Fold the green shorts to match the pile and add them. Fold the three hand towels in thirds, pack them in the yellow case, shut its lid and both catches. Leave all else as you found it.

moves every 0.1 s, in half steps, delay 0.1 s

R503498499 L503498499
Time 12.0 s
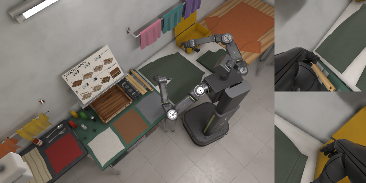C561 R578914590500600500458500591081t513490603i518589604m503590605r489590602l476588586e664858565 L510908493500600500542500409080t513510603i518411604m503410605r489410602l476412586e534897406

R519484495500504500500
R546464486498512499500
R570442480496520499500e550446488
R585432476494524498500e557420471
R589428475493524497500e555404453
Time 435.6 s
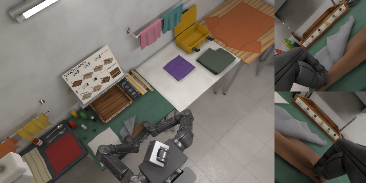C561 R473944397486598516437479575000t511530605i515541605m503541606r489539602l477540592e564893399 L440944369487598516564521426000t513469605i519458605m504457605r490462603l477460592e409857320

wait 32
R501500496t503519493i502491496m501496497l499501500 L501500496t501483494i497509496m500504498r500499500l500499500
R504502495498500499500t503509496i502499499m500505499r499509501l499506501 L504500495498500499500t500493497i499500500m500496500r499493501l498494501
R505502493t502493499i502515501m500518501r499518501l498518502 L505502493t500509500i500484502m500488500r498479501l497480501
R505502493499500497500t501484499i501524500m500519500r499523500l500523500 L505502493t500517500i500479500m500478500r499473501l499476500
R506502491499500497500t501481500i501523500r500519500 L506502491498500499500t500519500i499481499m500482500r500481499l501482499
R506502491t500488500i501513499m500510499r502511499l501508499 L506502491497500497500t500511500i499489498r502491498l502491499
R506502491497500497500i500504500l501506499 Ll502495499
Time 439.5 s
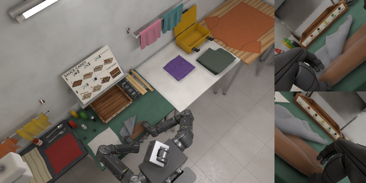C561 R474945396488598514436481575037t513514604i517565605m503561605r488564603l476563592e565893399 L441945368488598514564519425037t513486605i518436606m504435605r489435603l475436592e409858320

R505500493t500499500m500504500 L505502493
L504500495
R501498496 L504498495
R501498496
L501496496
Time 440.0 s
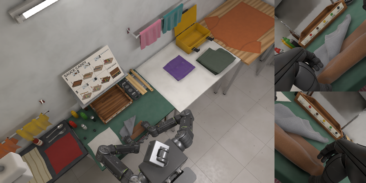C561 R475945395489598513436483575040t513513604i517566605m503565605r490566602l477568592e565893399 L442945367489598514564518425039t513487605i517435605m504434605r490434602l477433592e409858320

R501496496
R503496497 L501498496
L501498496
hold
hold
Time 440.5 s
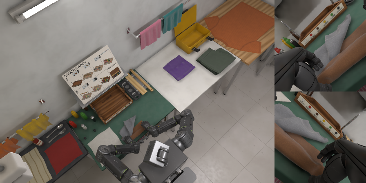C561 R475944395489598513436483575040t513513604i517566605m503565605r490566602l477568592e565893399 L442944367489598514564518425039t513487605i517435605m504434605r490434602l477433592e409858320

hold
R499482497498500499500e496488509 L501482498498500499500e499480504
R499466497e497482514 L501466498e495466502
R501452498496500499500 L501452498497500497500
R501448498 L499448497497500497500
R499446497497498497500e492476520 L499448497497500497500
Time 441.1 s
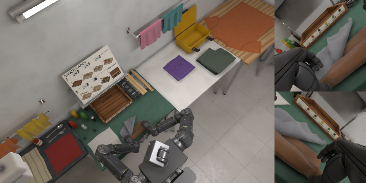C561 R475939395489599512436484575040t513513604i517566605m503565605r490566602l477568592e565891401 L442939367490599512564516425039t513487605i517435605m504434605r490434602l477433592e408854320

R495448496497498497500e469432550 L498450499496500499500
R488448515494500493500e458404563 L487450512493500495500
R477448536490500492500e456402556 L469448529490500492500
R468446554487502489500e466426538 L454446544487500489500
R461444560485500488500e468442526 L449444548485500488500
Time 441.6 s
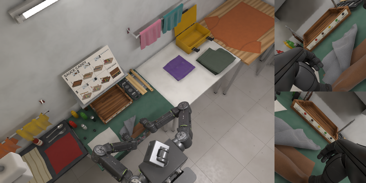C561 R472928399494600507435491576040t513513604i517566605m503565605r490566602l477568592e558875411 L438928370494600507565509424039t513487605i517435605m504434605r490434602l477433592e405842316

R459442559485500488500e464440525 L446442550485500488500
R459442559485500488500e460428525 L446442550485500488500
R459442559485500488500e459426522 L448442550487500489500
R457442560485500488500e454424518 L448442550488500487500
R459444561485500488500e452428513 L448444550488500487500
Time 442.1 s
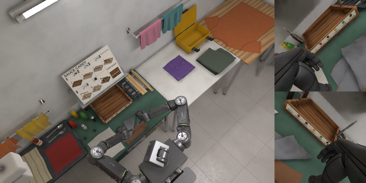C561 R464918411502600497435504576040t513513604i517566605m503565605r490566602l477568592e552864415 L428918380502600497565496424039t513487605i517435605m504434605r490434602l477433592e404833312

R459444559487500489500 L448444550487500489500
R470456544490500492500 L462458537490500492500
L479474520
hold
L498496499500500500500
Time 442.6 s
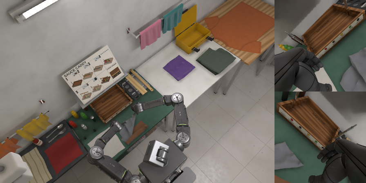C561 R458909420509599489435514575040t513513604i517566605m503565605r490566602l477568592e545854417 L420909388509599490564486425039t513487605i517435605m504434605r490434602l477433592e405828311

hold
hold
hold
hold
R496522500502500501500 L504524500502500501500t500497500i500501500m500502500r500501500l500502500
R490544503503500503500 L508546501503500503500t500495499m500501499r500503500l500503500e505526519
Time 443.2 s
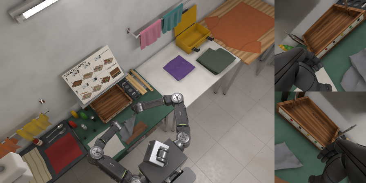C561 R458910420509599490435514575040t513513604i517566605m503565605r490566602l477568592e545854417 L420909388509599490565486425039t513486605i517435605m504435605r490435602l477433592e405828312

R485564505505500504500 L509566504505500504500t500491499i500504500m500502500e507540526
R485570505507500505500 L510570506507500505500t500499500i500500501m499500500e504550523
R485572505507500505500 L512570507507500505500t500495499i500502500m500502500e501566520
R486570503507500505500 L511570504507500505500t500503500i500501500
R486570503507500505500 L511570504507500505500
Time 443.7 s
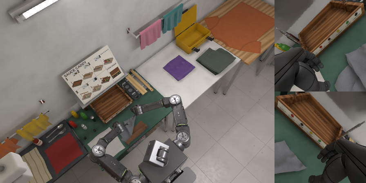C561 R454924422506600493435509575040t513513604i517566605m503565605r490566602l477568592e541861415 L422924390506600493565491424030t513480604i517437605m503437605r490437602l477435592e405839316

R485570505507500505500 L511570504507500505500t500504501
R485570505506500507500 L510570506507500505500
R487568506506500507500e481536488 L510568506507500505500
R490560503e478530489 L507560503505500504500
R496550500505500504500 L504552500e504556500
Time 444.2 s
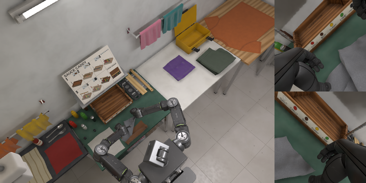C561 R451938423503600497435504576040t513513604i517566605m503565605r490566602l477568592e537869413 L424938391503600497565496424033t513484605i517438605m504438605r490437602l477435592e407851320

R499544497 L503544499503500503500
R501540496 L499540497
R501532496 L501530498504500501500
R501520498 L501520498
R501512498 L501514498
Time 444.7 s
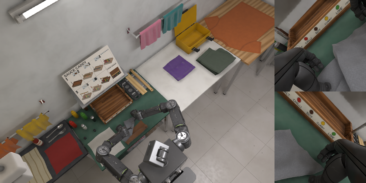C561 R451946423502600498435502576040t513513604i517566605m503565605r490566602l477568592e536873412 L424946392501600498565498424033t513484605i517438605m504438605r490437602l477435592e408859319

R501510498502500501500 L501510496
R501510498 L501510496
R501510498 L501508498
L501506498
hold
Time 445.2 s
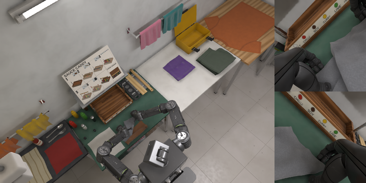C561 R451949423501600499435502576040t513513604i517566605m503565605r490566602l477568592e536874411 L424948391501600499565498424033t513484605i517438605m504438605r490437602l477435592e408860319

hold
hold
R501502498i501500500 L501502498
R501504498 L501504498
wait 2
Rt500503500i500497500m500497500r500497500l500497500 Lt500496500i500502500m500502500r500502500l500503500
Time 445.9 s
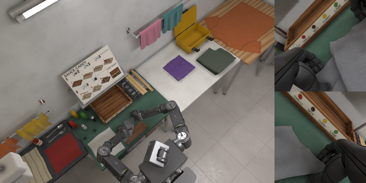C561 R451949423501600499435501576040t513513604i518566605m504565605r490566602l477568592e536875411 L424949391501600499565499424033t513484605i517438605m504438605r490437602l477435592e409861319

Rt500505500i500495500m500495500r500495500l500495500 Lt500494500i500505500m500504500r500505500l500505500
Rl500495500 Lm500504500l500505500
Rt500504500i500495500m500495500r500495500l500495500 Lt500494499i500505500m500504500r500505500l500505500
Rt500504500i500495500m500495500r500495500l500495500 Lt500494500i500506500m500504501r500505500l500505500
Ri500494500m500495500r500495500l500495500 Li500506500m500504501r500505500l500505500
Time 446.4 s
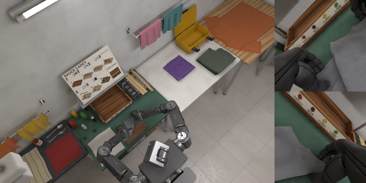C561 R451949424501600499435501576030t513519604i517564606m504559605r490559602l477560592e536875411 L424949392501600499565499424023t512477604i517440606m504443605r490444602l477443592e409861319

Rt500504500m500495500r500495500l500495500 Lt500496500i500507500m500505500r500505500l500505500
Rt500504500i500493499m500495500r500495500l500495500 Lt500495499i500508499m500506499r500505500l500505500
Rt500504500i500492499m500495500r500495500l500495500 Lt500495500i500510499m500506500r500505500l500505500
Rt500504500m500495500r500495500l500495500 Lt500496500i500510499m500505500r500505500l500505500
Rt500504500m500495500r500495500l500495500 Lt500496500i500511499m500505500r500505500l501505500
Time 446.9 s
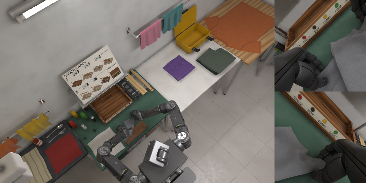C561 R450949424501600499435501576020t513524604i517562606m504551605r490551602l476552592e536875411 L423948392501600500565499424011t513471605i517442607m504451606r490452602l476451592e409861319

Rt499504500m500495500r500495500l500495500 Lt500495500i500512499m500506500r500505500l501505500
Rt499504500m500495500r500495500l500495500 Li500514498m500505500r500505500l500505500
Rt500504500i500493500m500495500r500495500l501495500 Lt500495500i500515498m500506500r500505500l500505500
Rt500504500m500495500r500495500l501495500 Lt500495500i500515497m500506499r500505500l500505500
Rt500505500i500492499m500495500r500495500l500495500 Lt500494500i500513497
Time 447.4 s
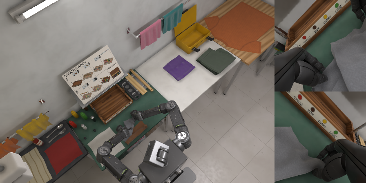C561 R451949424501600499435501576010t513530604i517561606m504543606r490543602l477544592e536875411 L424948392501600500565499424000t513466605i518452607m503458607r490460602l476458592e409861319

Rt500505500i500490499m500495500r500495500l500495500 Lt500493499i500507498m500503499
Rt500505500 Lt501489496i499508498m500505498
Rt500506500i500490499m500497499 Lt502481494i498512496m501508497
Rt500506500i500491499 Lt502478492i498513495m501509496
Rt500507499i500494500
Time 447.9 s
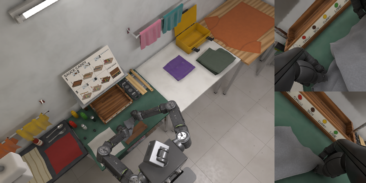C561 R450949424501600499435501576000t513535606i517550606m503541606r490538602l477540592e536875411 L423948392501600499565499424000t512466606i518456606m504458607r490461602l477460592e409861319

Ri500494500
Ri500493500
Ri500492499 L502506494
Ri500490498
Rt499508498i500493498
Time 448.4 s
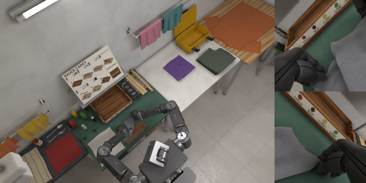C561 R451949424501600499435501576000t513535606i518546607m503541606r490538602l477539592e536875411 L424948392501600499565499424000t512466606i518456606m503458607r490461602l477460592e409861319

Rt500515495i499491497m500495498
Rt501521493i498489496m501494497
Rt501522492i498488495
Ri499487495
hold
hold
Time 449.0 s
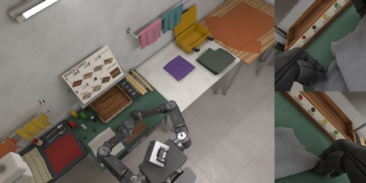C561 R451949423501600499435501576000t513537605i519547607m504541606r490538602l477539592e536875411 L424948392501600499565499424000t512466606i518456606m503458607r490461602l477460592e409861319

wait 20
R501500496 L501500496
R502494494500500500500 L501496496500500500500
R502488494 L501490496
R502484494501500503500 L501484498502500501500
R501480496 L501480498
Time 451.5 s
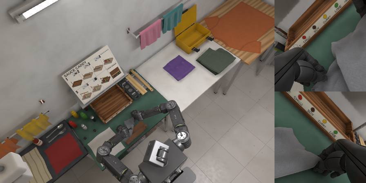C561 R451947423501600499435501576000t514538605i520547607m504541607r490538602l477539592e537874411 L424947392501600499565499424000t512466606i518456606m503458607r490461602l477460592e408860319

R503480497 L500480500501500503500
R503474497504500501500 L498474499503500503500
R506466496504500501500 L498466499e494476498
R507460494505500504500 L498460499505500504500e494474498
R507458492505500504500 L499460497505500504500e494472498
